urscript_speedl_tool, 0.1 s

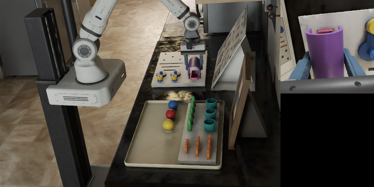R 155 870 1797, 0 100 0, -99 0 17, 55. Base. Camera 939, -5 48 88, 99 11 0

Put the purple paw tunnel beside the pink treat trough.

speedl(in_tool([-0.003, -0.003, 0.024, 0.00, 0.00, 0.00]), a=5)
rq_move(149)
set_base([0.000, 0.000, 0.00])
